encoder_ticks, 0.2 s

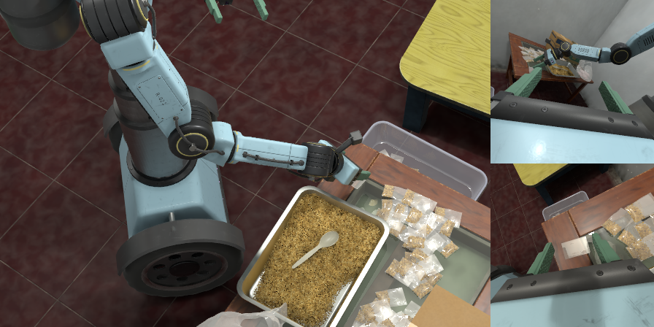R joints 10 10 -2 53 49 -38 118, 466 -255 58, 52 33 -79, 53 -85 0, 73. L joints -6 41 -40 100 -45 44 -97, 268 74 284, 16 -98 -7, -92 -18 35, 110. Torso joints 289. Camera 153 -1272 1734, 3 54 -84, 98 -17 -8
2163,2167,2020,2653,2610,1620,3395,73,1984,2517,1593,3182,1542,2546,948,110,289

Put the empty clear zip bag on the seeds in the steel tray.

2157,2168,2021,2669,2601,1613,3408,73,1983,2522,1594,3194,1540,2541,955,110,267
